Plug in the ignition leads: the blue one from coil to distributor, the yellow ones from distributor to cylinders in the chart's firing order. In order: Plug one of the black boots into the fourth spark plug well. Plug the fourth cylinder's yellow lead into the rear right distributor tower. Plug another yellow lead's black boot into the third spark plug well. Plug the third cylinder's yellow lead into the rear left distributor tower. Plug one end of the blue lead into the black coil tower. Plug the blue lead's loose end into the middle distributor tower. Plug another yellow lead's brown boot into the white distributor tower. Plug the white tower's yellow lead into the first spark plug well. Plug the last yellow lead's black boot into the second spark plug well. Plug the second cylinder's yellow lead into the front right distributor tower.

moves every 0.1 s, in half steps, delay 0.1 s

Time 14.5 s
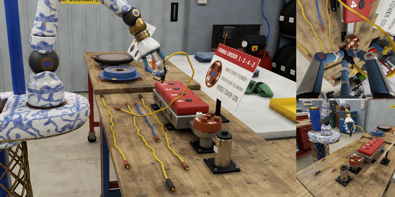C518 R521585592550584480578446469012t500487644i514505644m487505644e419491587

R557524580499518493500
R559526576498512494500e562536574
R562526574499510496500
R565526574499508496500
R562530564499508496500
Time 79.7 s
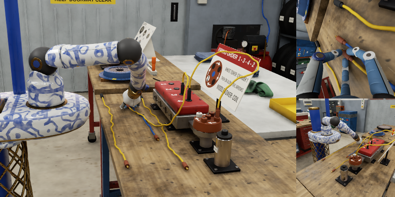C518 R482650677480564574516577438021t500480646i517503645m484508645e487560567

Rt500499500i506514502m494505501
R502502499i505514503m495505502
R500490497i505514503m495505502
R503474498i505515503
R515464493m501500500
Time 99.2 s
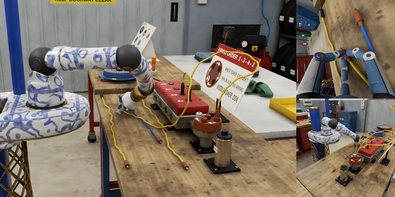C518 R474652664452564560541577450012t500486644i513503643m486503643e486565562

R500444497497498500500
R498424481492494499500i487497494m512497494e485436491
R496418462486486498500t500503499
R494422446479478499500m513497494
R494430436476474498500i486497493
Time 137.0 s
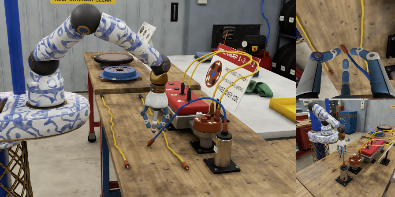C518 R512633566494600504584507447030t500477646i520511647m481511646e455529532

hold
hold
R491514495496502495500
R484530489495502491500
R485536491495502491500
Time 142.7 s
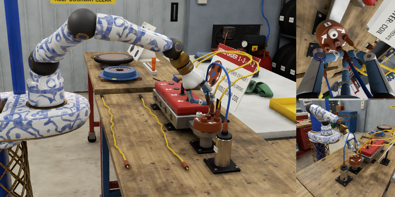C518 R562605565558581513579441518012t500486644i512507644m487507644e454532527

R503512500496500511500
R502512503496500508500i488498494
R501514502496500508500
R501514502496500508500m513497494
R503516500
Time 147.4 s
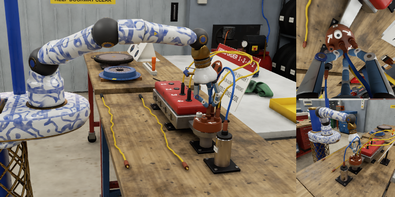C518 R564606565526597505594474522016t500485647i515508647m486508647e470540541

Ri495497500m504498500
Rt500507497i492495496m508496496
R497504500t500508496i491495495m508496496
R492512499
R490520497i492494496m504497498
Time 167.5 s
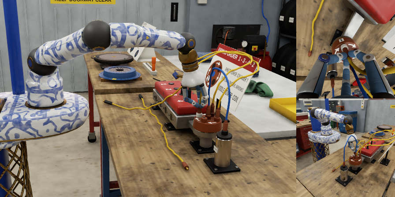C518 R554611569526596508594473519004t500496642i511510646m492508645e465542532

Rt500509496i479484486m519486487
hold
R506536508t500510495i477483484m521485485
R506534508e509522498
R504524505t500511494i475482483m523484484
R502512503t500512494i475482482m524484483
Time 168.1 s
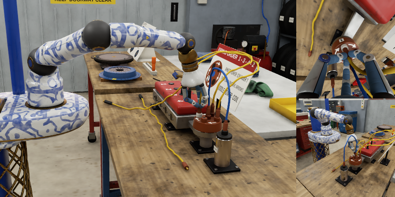C518 R554611569526596508594473519004t500496642i511510646m492508645e465542532

R501502502t500513493i474481481m524483482
R498496501t500514491i473481479m525483480
R497496500t500515490i472481478m526483479
R497496500
Rt500508494i480486485m519489486
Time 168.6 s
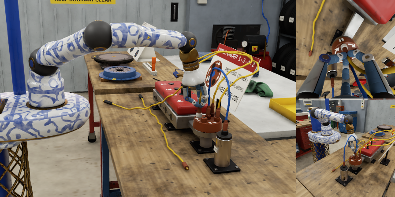C518 R554610569525597508595474519003t500495643i511508647m492505646e465541532

Rt500493500i496496495m502498496
Rt500483503i507503499m490505500
Rt500482504i509504500m488507501
Ri509505501m488508502
Rt500496501i507504501m495504502
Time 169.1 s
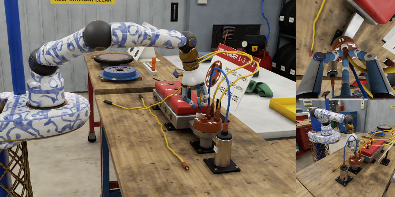C518 R554610569525597508595474519021t500481646i516509646m485508645e464541532

Ri505503500
Rm501500500
Ri501501500
hold
Ri499499500
Ri498499500
R501498502t500501500m501499500
R514488505t500502499i498499499m502498499
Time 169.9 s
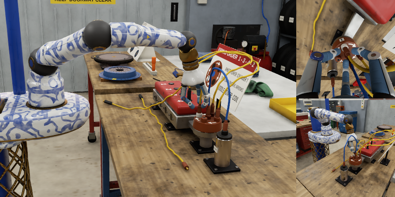C518 R554610569525597508595474519032t500477647i522512646m480512646e464541532

R522480506t500509497i490495496m510494496
R516484505t500501500i499500500m501499500
Rt500505498i493497498m507496497
Rt500496502i503503503m496504502
Rt500500501i502502502m499502502
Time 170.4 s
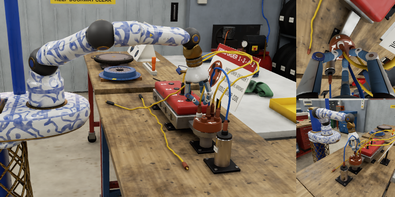C518 R557607570525597508595474519020t500481645i516509645m484507645e467541535

Rt500501502i499500502m501501502
Rt500504501i496498501
Rt500505500m505499500
Rt500506500i495497500m505498500
Rt500501500i494497500m505498500
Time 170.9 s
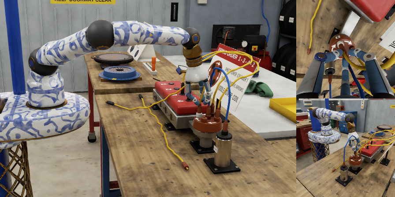C518 R557606570525597508595474519018t500483647i515508647m485508647e467541535

Rt500503499i498499499m502500499
Rt500509496i491496495m509496495
R498502501m508496496
R492508499i494497497
R488514497
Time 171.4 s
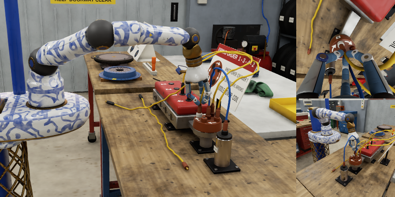C518 R557607570525597508595474519007t500486647i509505645m492505645e466541535

R490524497
R496536498
R499544498e505524491
R499550498
R498548497
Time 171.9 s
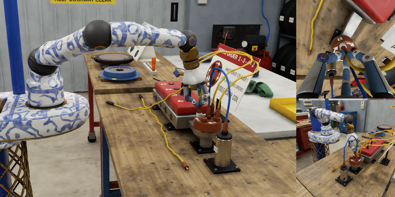C518 R555609570526596508594473519005t500489646i508508644m493506643e465542533

R499538498t500500502i493490496m506493497
R505536496t500499502i491488495m507492496
R509534495t500500502i490487494m508490495
R512534499t500500501i489486493m509490494
R512536503t500502501i488486493m510490494
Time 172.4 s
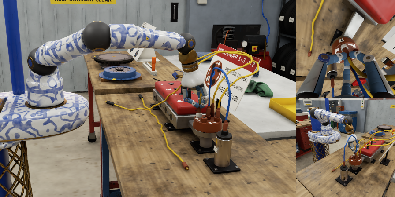C518 R554611569526596508594473519006t500496641i509513646m491509645e465542532

R509536505t500503500i487486492m511489493
R505536506i486485491m512489493
R505536506t500504499i485485490m513488492
Rt500505499i484484489m514488491
Rt500506498i483483488m515487490
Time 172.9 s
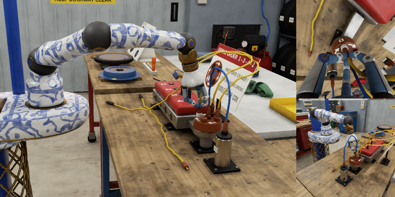C518 R554611569526596508594473519006t500496641i509512646m491509645e465542532

Rm516487489
R505534506t500507497i481482486m517486488
R504524505t500508497m518485488
R502512503i480481485m519485487
R500502500t500510496i479481484m520485486
R497494500t500511494i478481483m521485484
R497494500t500512493i477481482m522485483
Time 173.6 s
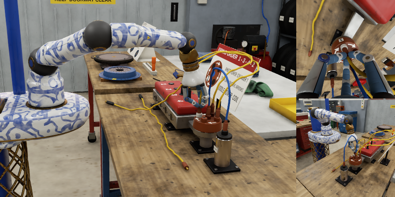C518 R554610570525596508595474519005t500495643i509511646m491507646e465541532

Ri476482481
Rt500506496i484487487m515490489
Rt500493501i498495496m501498497
Rt500484504i509501500m490505501
Rt500483504i511502500m488506501
Ri511503501m489506502
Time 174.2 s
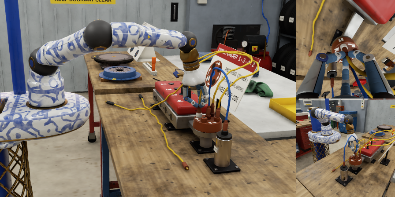C518 R555610570525597508595474519007t500491643i510510646m490506645e465541533

Rt500496501i508503501m495503501
Ri506502500
Rt500501500i503501500
hold
Ri499500500m501500500
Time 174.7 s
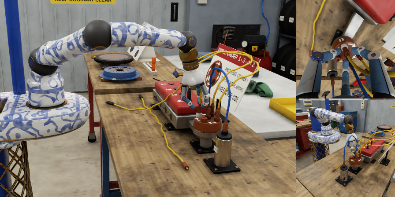C518 R554610569525597508595474519033t500477647i524512647m480512647e465541532

hold
Ri498500500
R497498500i498500500
R484482495i498500500
R467460490i498499500e471478482
R449442486
R439436489501502504500
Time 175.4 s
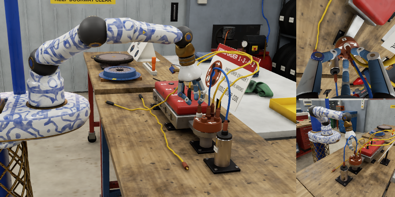C518 R549604568525596508595474519031t500477647i521512647m480512647e461538530

R431446518503506510500
R432462550503512518500e481464512
R435474570504514522500e501474524
R440480579506516524500e510478530
R438484581506516524500e513480533
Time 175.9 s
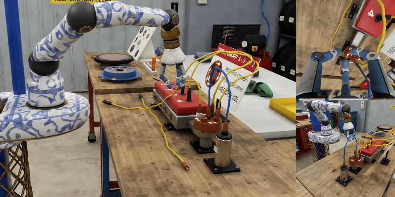C518 R531592579514599509598485509030t500477647i520511646m480512647e452527531

R440484582506516524500e514482535
R440486582507516525500e516486533
R441488584507516525500e517488532
R441494584506516524500e520494533
R442500585506516524500e523498533
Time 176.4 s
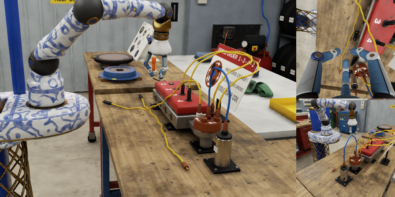C518 R515588600496599513600505495030t500477647i520511646m480512647e456522540

R443506587507516525500e526502533
R445512586507516525500e527506532
R446520584506516524500e530512532
R448526583506516524500
R451532584508516524500
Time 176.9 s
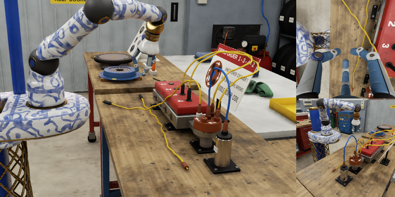C518 R498591626475595521593529480030t500477647i520511646m480512647e463522549

R454536584507516522500e534526532
R457542581507516522500e538534533
R458548580507516522500e538538533
R460550579506516521500e538540536
R460552579506516521500e537542537
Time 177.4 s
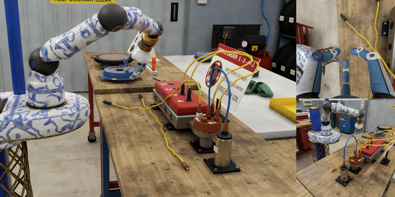C518 R487601647460587530582548470030t500477647i520511647m480512647e473530559

R460552579506516521500e535546539
R460552579507516519500
R460552579507516519500
R459552577506516521500
R462554578506516521500e525562546
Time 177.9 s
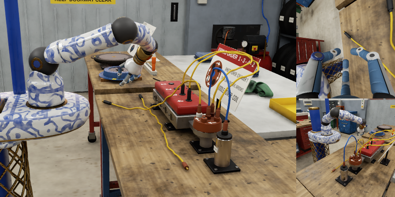C518 R474617672448575541564566461030t500477647i520511647m480512647e482542572

R463554577507514519500e523568543
R469562562507512515500e518564537
R477568543503510510500e513560530
R487564523502506506500
R498554507
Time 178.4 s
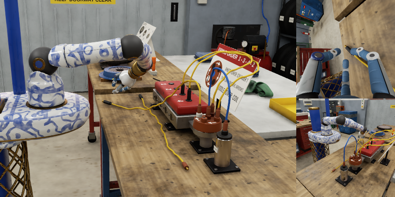C518 R466631688442565549549576457030t500477647i520511647m480512647e488559584

R500532500
hold
hold
hold
hold
R480508503500498500500
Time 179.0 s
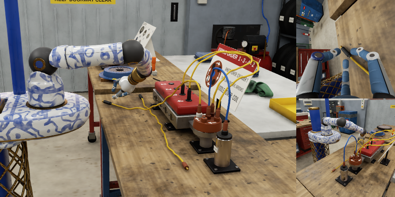C518 R466639689442564550548577457030t500477647i520511647m480512647e489564585

R459518506500494500500
R453526508502492499500
R459528509502494499500
R474530505500496500500
R488532501
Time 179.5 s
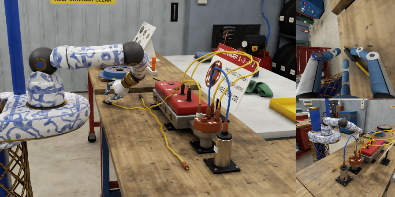C518 R456645691440564548551577460030t500477647i520511647m480512647e489566589

R497530500e501526502
R499526498
R499516498
Rt500502499i499504501m501503501
Rt500506498i494502499m505502499
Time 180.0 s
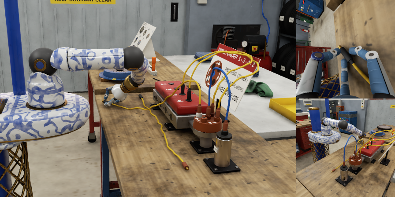C518 R455651690440564547551577461026t500477647i520506645m481506645e489571590

Rt500510496i489499497m510499497
Rt500513495i485497494m515496494
Rt500507497i490499497m509499497
Rt500507497i488498495m511498495
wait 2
R501476502m511498495
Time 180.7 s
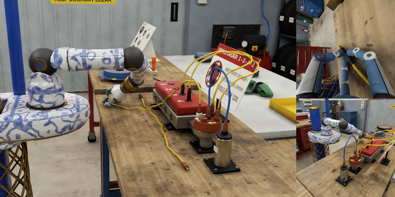C518 R455651691440564547551577461013t500485644i514503643m486504643e489572590

R503448500499500498500
R507426499494504495500t500504498i488497494m512496494
R518414501487508490500e486406501
R526414500482512483500e476394508
R533420500480514480500
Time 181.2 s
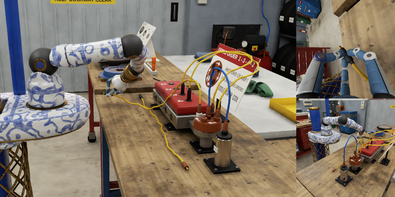C518 R456639691443568546552574457012t500487643i514504644m486505644e487557590

R534422502476516478500
R537420502476516478500t500503499
R537420502477516477500i487497494m513496494
R541422501476514476500e441424528
R544422499474510477500e446440529
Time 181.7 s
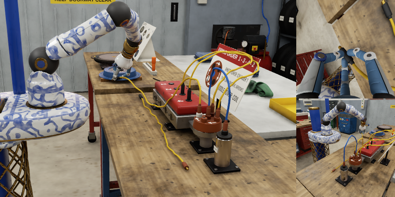C518 R467615691466587536556549434012t500487644i514504644m486505644e473527596

R551422494473508475500i487497493m513496493e450452531
R555424490475502474500e457466533
R559426488475498474500e466480534
R563432484475494474500e476490534
R567438479475488474500e483498533
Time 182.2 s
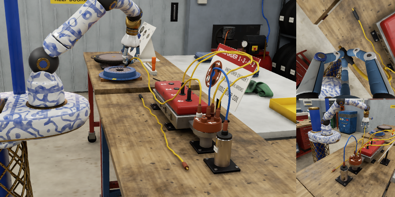C518 R482593688489598515560518423012t500487644i514505644m486505644e461515604

R568442477475484474500e488504534
R569446475474482477500m514497493
R569450475476480478500t500502499
R570454473476480478500
R572464469474480477500
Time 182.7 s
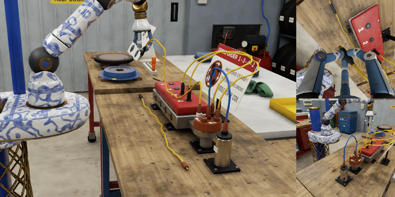C518 R501577681511599493572487431012t500487644i514505644m486505644e458516612

R576482467476480478500
R581510465477480480500
R580536469480480480500i486498493m514496492
R561550488485476481500
R540556512489470483500e513512497
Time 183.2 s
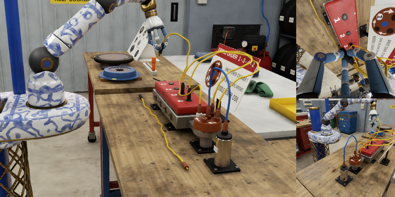C518 R522574671532592476577460450012t500487644i514504644m487505644e459520617

R522556531495466484500e508510501
R510554545498464484500e502506503
R504552550499464486500
R504554548500466487500
R511562537500472490500
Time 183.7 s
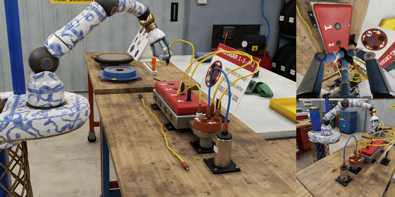C518 R529587678550585482581447474012t500487644i514504644m487505644e461523618

R518566527499478493500
R523560513
R521550501t500501500
R512530499
Ri485498493
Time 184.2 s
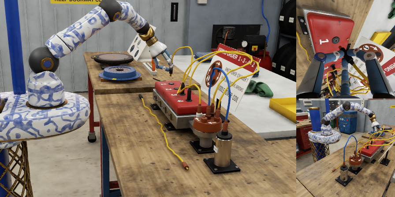C518 R534603686558581492580441489012t500487644i514504644m487505644e464529621

hold
R500500500500498500500
hold
hold
R499508498502500499500i485499493
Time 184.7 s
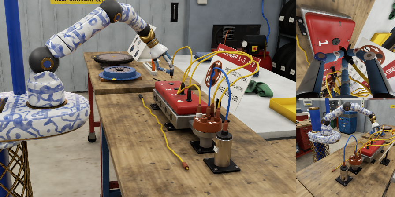C518 R535604686558581492580441490012t500487644i514504644m487505644e464529621

R497518500500500497500
R497522500500500497500
R497522500500500497500m515497492
R499518498
R500516500
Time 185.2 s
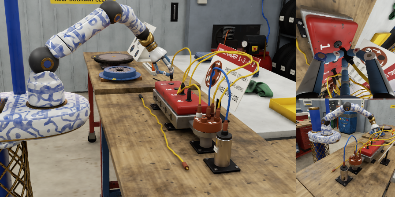C518 R534609686560580493579439490012t500487644i514505644m487505644e465530622

R500512500
R500510500
hold
hold
Ri485498492
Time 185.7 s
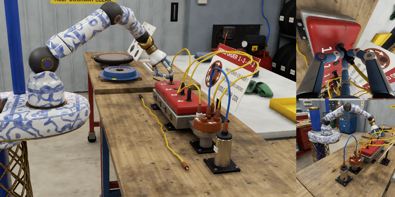C518 R534612686560579493579439490012t500487644i514505644m487505644e465531623

hold
Rt500503499i482497490m517494490
R502502499t500504498i480496489m519493488
R502504499
R502506499
R502510499
R501510502494500499500i479496489
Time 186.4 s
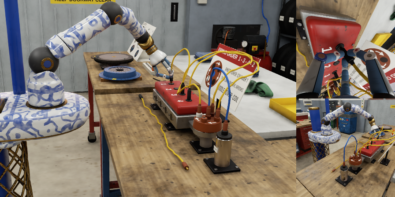C518 R534612686560579493579439490011t500488643i514505643m487505643e465531623

R501510502493500501500
R502512499504500502500e510504490
R502512493515500503500
R505510494508500507500m518493489
R503506500496500508500t500502500m519493489
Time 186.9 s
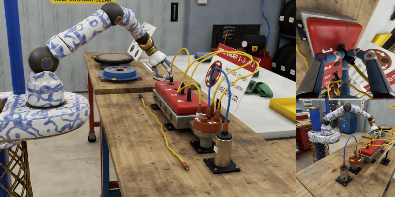C518 R534613686560580493579439489011t500488643i514505643m487505643e466531621

R500508503494500499500i479495488
R497508500495500491500
R497508500498500491500t500502499m519494489
hold
R502506499
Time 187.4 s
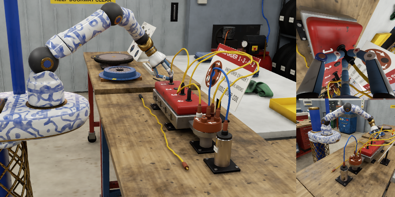C518 R534614686562578493578438490011t500488644i514505643m487505643e465532623

Ri479496488
hold
hold
R500502500t500501500i489497495m510497495
R500498500500500503500t500499500i499500500m501500500
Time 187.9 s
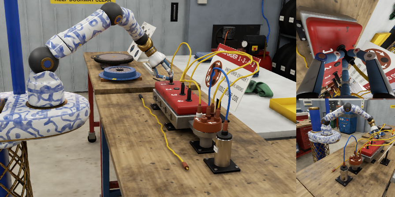C518 R534614686562578493577438490011t500488643i514505643m487506643e465532623

R503488500500500510500i501500500m499500500
R507478499502500519500t500498500i501501500m499501500
R509470498503500523500
R510470497503500523500
R510472500503500523500
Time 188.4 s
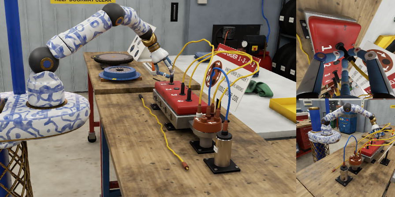C518 R535610686552585494585448489016t500486644i516506644m485506643e467533620

R509476498502500522500m501500500
R504486499i499499500m502499500
R500494500501500504500t500498500i499500500m501500500
Rt500495502i501502502m498502502
Rt500497503i501503503m497503504
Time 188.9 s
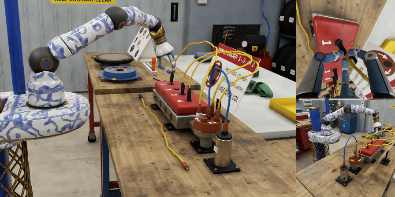C518 R536605686539592496591461489015t500486644i515506644m486506643e470536620

Rt500500502i499501502m500502503
R500500500t500503501i497499501m502500501
Rt500505500i495498500m505498500
Rt500505500i495498500m504497500
Rt500505500i495498500m504497500
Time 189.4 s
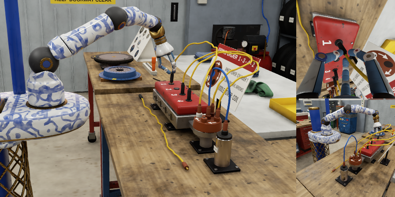C518 R536605686538592496592461488015t500485647i514507647m486508647e470536620

Rt500502499i496498498m504498498
Rt500510495i486492492m514492492
R499502498t500506497i492495495m508496496
R494508499i493496496m506497497
R490516500t500505498
